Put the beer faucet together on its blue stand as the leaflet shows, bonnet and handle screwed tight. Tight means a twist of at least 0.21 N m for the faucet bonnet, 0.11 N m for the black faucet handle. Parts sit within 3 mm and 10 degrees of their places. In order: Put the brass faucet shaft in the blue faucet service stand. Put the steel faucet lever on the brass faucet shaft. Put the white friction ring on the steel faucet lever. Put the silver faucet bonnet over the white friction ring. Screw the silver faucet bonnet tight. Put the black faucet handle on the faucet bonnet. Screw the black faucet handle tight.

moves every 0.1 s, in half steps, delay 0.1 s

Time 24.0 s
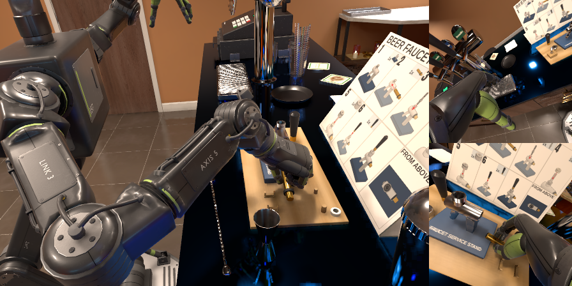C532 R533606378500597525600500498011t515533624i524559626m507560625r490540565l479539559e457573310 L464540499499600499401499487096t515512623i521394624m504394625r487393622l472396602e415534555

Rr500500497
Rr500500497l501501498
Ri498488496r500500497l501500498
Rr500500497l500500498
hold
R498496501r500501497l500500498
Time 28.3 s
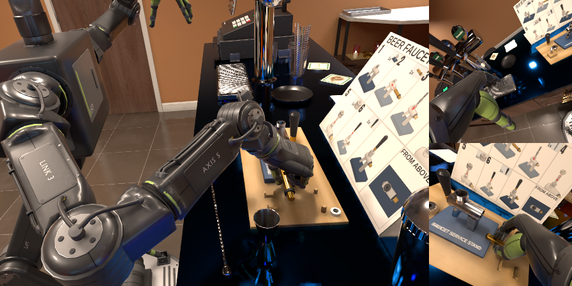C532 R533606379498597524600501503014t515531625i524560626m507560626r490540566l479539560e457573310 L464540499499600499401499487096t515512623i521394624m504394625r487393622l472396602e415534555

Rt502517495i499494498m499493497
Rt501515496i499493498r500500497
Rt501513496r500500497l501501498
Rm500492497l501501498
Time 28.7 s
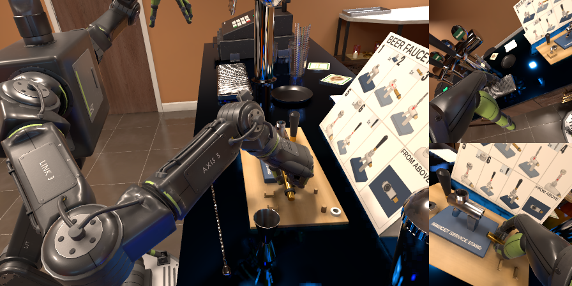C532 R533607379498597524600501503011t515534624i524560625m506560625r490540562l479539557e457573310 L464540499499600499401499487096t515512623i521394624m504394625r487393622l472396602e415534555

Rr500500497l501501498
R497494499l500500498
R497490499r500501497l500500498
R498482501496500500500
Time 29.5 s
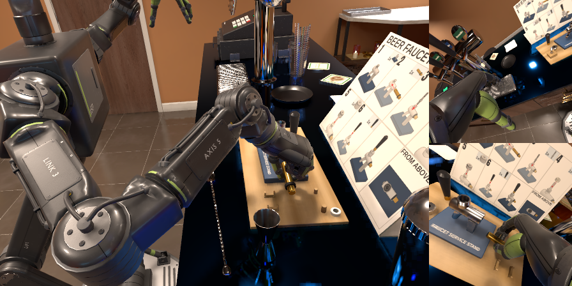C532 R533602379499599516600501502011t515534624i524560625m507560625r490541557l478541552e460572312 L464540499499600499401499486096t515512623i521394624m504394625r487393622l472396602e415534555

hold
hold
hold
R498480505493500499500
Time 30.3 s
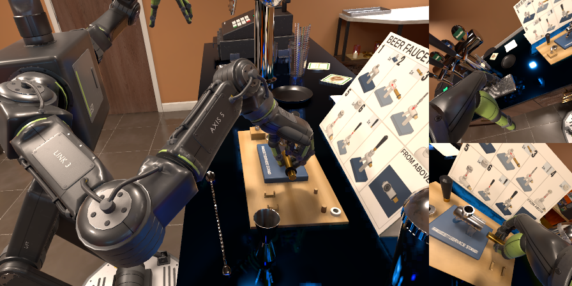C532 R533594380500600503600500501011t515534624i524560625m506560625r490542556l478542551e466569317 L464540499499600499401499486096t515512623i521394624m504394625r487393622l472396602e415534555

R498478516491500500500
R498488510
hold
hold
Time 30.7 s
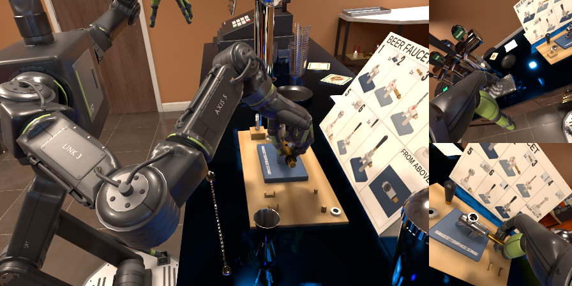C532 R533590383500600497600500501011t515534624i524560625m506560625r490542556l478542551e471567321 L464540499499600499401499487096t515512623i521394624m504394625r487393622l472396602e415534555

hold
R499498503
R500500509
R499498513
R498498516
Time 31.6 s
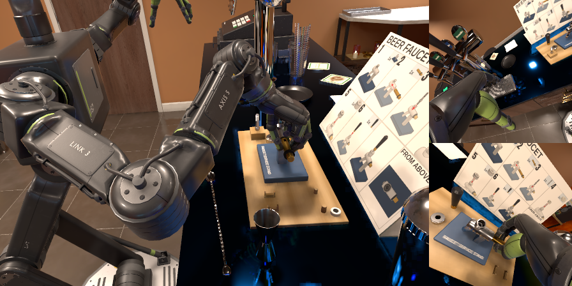C532 R533590389500600497600500501011t515534624i524560625m506560625r490542556l478542551e474568325 L464540499499600499401499486096t515512623i521394624m504394625r487393622l472396602e415534555

hold
R498496501
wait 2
R497498499t500510497i499495498m500495498r500501500
Rt500503499i500498499m500498499
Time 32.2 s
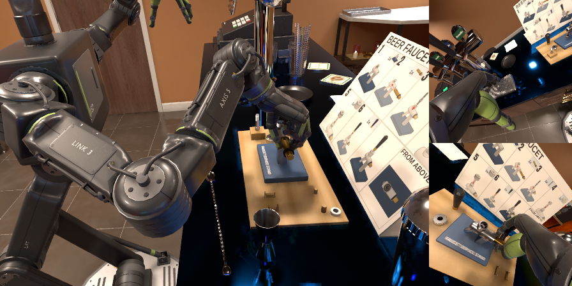C532 R534590390500600497600500501011t515534624i524560625m506560625r490542556l478542551e474568326 L464540499499600499401499487096t515512623i521394624m504394625r487393622l472396602e415534555

Rt500499500i500501500m500501500r500499500
Rt500497500i500503500m500503500r500499500
Rt500496500i500505500m500505500
Rt500492500i500508500m500508500r500500503l500498504
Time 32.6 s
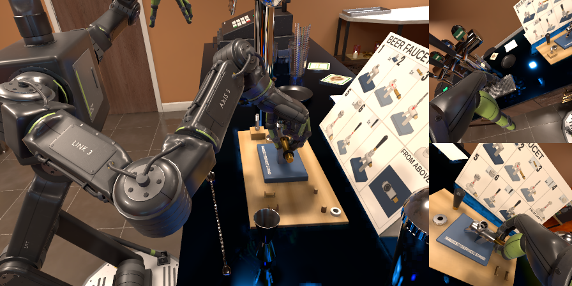C532 R533590390500600497600500501015t515532625i524562625m506562626r490542556l478542551e474568326 L464540499499600499401499487096t515512623i521394624m504394625r487393622l472396602e415534555

Rt500494500i500506500m500506500r500499504l500499503
Rr500499507l501498506
Rl500500503
Rr500500504l500500503
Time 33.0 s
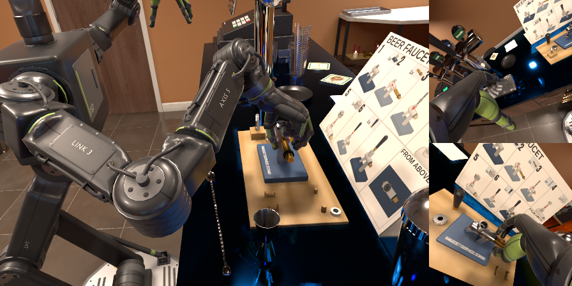C532 R533590390500600497600500501029t515525624i524569625m506569626r490541561l478540555e474568326 L464540499499600499401499487096t515512623i521394624m504394625r487393622l472396602e415534555

Rr500500502l500500502
Rr500500502
R498500496
R499500487501500502500l501500501
R497502475503502501500
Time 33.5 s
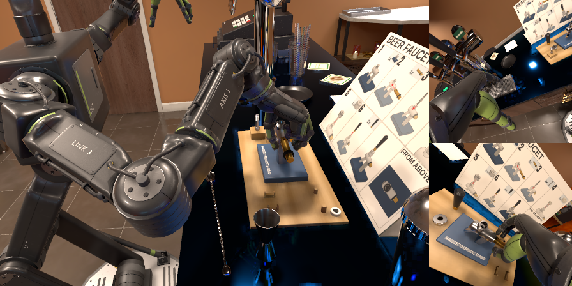C532 R533590390500600497600500501029t515525624i524569625m506569626r490540565l478540559e474568326 L464540500499600499401499487096t515512623i521394624m504394625r487393622l472396602e415534555

R498504461l501499501e477496469
R497504455504502500500
R496502462
R497502475
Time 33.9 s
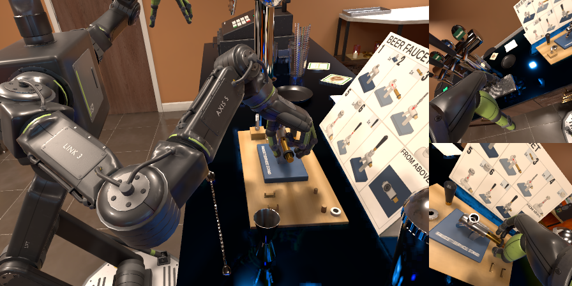C532 R534591383499600499600501500029t515525624i524569625m506569626r490540566l479539560e470567321 L464540499499600499401499487096t515512623i521394624m504394625r487393622l472396602e415534555

R499500487
hold
hold
hold
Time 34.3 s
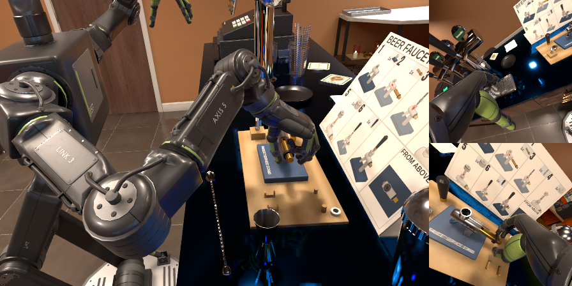C532 R533592379499600500600501500029t515525624i524569625m506569626r490540566l479539560e468568318 L464540499499600499401499486096t515512623i521394624m504394625r487393622l472396602e415534555

R498498501t500505500i500496500m500494500
R499496503502498499500
Rt500505500i500496500m500494500
Rt500505500i500496500m500494500
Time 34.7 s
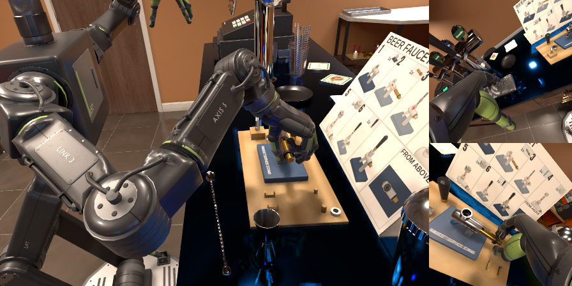C532 R534592380499600501600501501021t515529624i524565625m506564626r490540566l479539560e468568318 L464540499499600499401499487096t515512623i521394624m504394625r487393622l472396602e415534555

Rt500504500i500496500m500494500
Rt500505500i501500500m500494500
Rt500501500i500501500
Rt501505498i499497499m500498498
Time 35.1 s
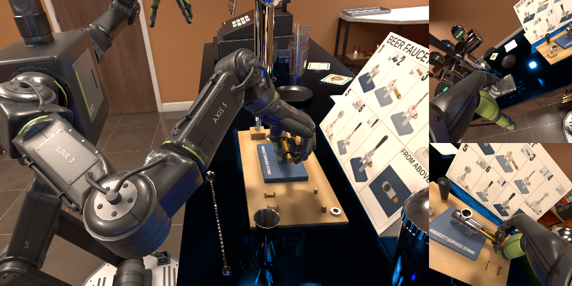C532 R534592380499600501600501501014t515532625i524564625m506559626r490540566l479539560e468568318 L464540499499600499401499487096t515512623i521394624m504394625r487393622l472396602e415534555

Rt501509497i499495499m500496497r500500498l500500498
Rt501512496i499494499m500495497r500500497l501500497
hold
Rm499494498r500500497l501501497
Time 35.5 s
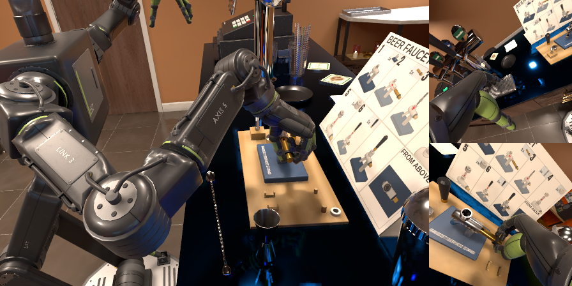C532 R534592380499600501600501501012t515533624i524563625m507559625r490540564l479539557e468568318 L464540499499600499401499487096t515512623i521394624m504394625r487393622l472396602e415534555

Ri499494498r500500497
Rl500500498
Rm500494497r500500497l500500498
hold
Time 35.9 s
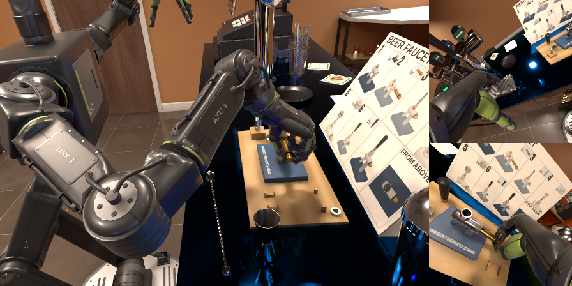C532 R534592380499600501600501501012t515533624i523562625m506558626r490540560l479539554e468568318 L464540499499600499401499487096t515512623i521394624m504394625r487393622l472396602e415534555

Rr500501497l500501498
R498496501499500503500
R501492502490500511500
R502488504480498520500r500501498l500501499
R500488504485498516500
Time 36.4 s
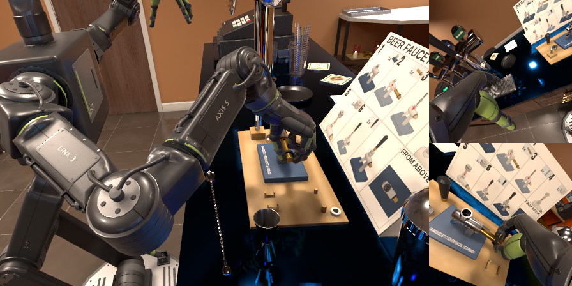C532 R534591380496600498600504501012t515533624i523562625m506558625r490541558l479540552e470567320 L464540499499600499401499487096t515512623i521394624m504394625r487393622l472396602e415534555

hold
R497496497r499502499l500501499
hold
hold
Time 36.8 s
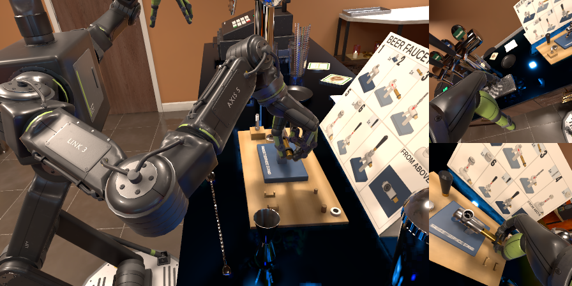C532 R534590380489599491599511501012t515533624i523562625m506558625r490542556l478541551e473565324 L464540500499600499401499487096t515512623i521394624m504394625r487393622l472396602e415534555

hold
R500498500
R500498500
R500498500
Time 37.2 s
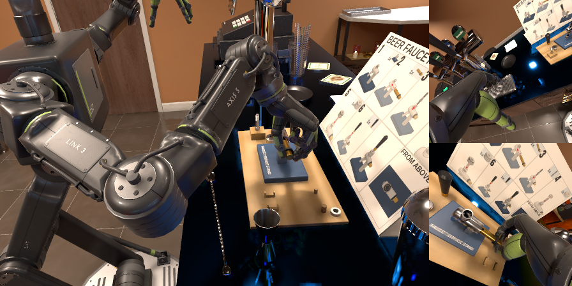C532 R534590380489599491599511501012t515533624i523562625m506558625r490543556l478542551e473565324 L464540499499600499401499486096t515512623i521394624m504394625r487393622l472396602e415534555

hold
hold
R497498499501502502500
hold
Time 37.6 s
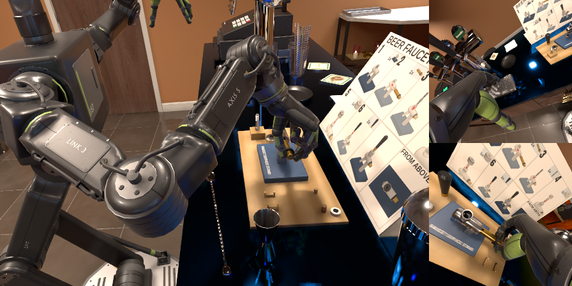C532 R534590380489599491599511501012t515533624i523562625m506558625r490543556l478542551e473565324 L464540499499600499401499487096t515512623i521394624m504394625r487393622l472396602e415534555

R497496503
R497496508
R498498514
R499498522
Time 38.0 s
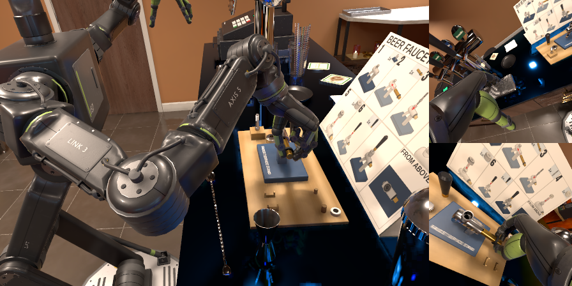C532 R534590381488599491599512500012t515533624i523562625m506558625r490543556l478542551e474565325 L464540499499600499401499487096t515512623i521394624m504394625r487393622l472396602e415534555

R499496531
R498496534
R498498529
R497498523
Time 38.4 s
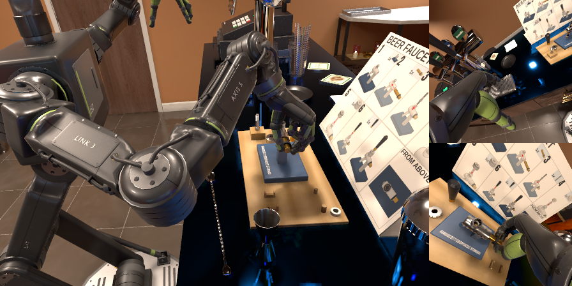C532 R534590387488599491599512500012t515533624i523562625m506558625r490543556l478542551e477565329 L464540499499600499401499486096t515512623i521394624m504394625r487393622l472396602e415534555

R498498514
R498498510
hold
hold
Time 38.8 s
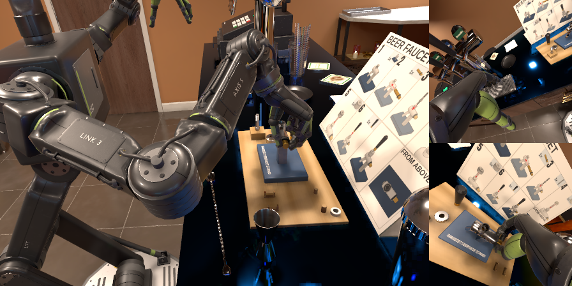C532 R534590391488599491599512500012t515533624i523562625m506558625r490543556l478542551e479565332 L464540499499600499401499487096t515512623i521394624m504394625r487393622l472396602e415534555

Rt500508498i500496499m500496499
Rt500503500i500499500m500499500
Rt500499500i500501500m500501500
Rt500497500i500503500m500503500
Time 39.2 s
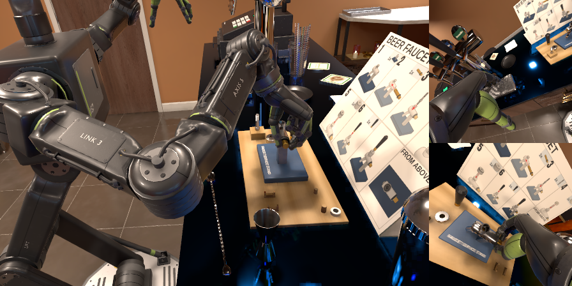C532 R534590391488599491599512500014t514532625i524563626m507559626r490543556l478542551e479565332 L464540499499600499401499487096t515512623i521394624m504394625r487393622l472396602e415534555

Rt500495499i500505499m500505499
Rt501492500i500508500m500510500r500498504l501498503
Rt501494500i500504500m500508500l500499503
Rr500498507l500499504
